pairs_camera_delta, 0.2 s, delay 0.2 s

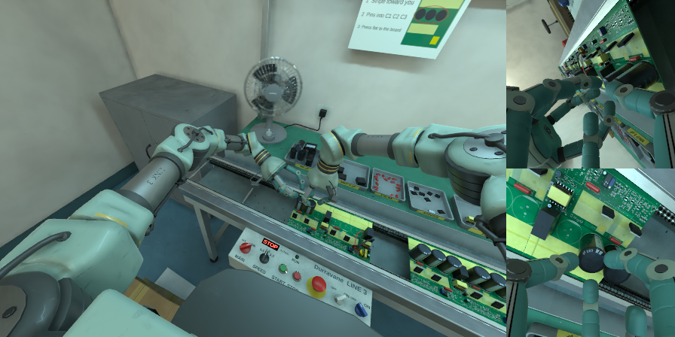R 211 108 669, -5 74 67, -88 -35 31, 30, tips 0 -22 144, 21 12 145, -19 11 145. L 147 81 662, 68 72 -15, -39 52 76, 36, tips 0 26 146, 23 -13 147, -22 -13 147. Base. Head 22 42. Camera 671, 3 -73 -68

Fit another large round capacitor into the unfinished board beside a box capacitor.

R: position x=+0 y=-2 z=-2 rotation rx=-0.2 ry=+0.0 rz=+0.0 grip=+7 thumb thumb_x=+0 thumb_y=-4 thumb_z=+2 index index_x=+2 index_y=+1 index_z=+1 middle middle_x=-4 middle_y=+2 middle_z=+1 | L: position x=+0 y=+0 z=+0 grip=-1 thumb thumb_x=+0 thumb_y=+0 thumb_z=+0 index index_x=+0 index_y=+0 index_z=+0 middle middle_x=+0 middle_y=+0 middle_z=+0 | base forward=+0 left=+0 turn_left=+0.0 | head pan=-0.1 tilt=+0.0
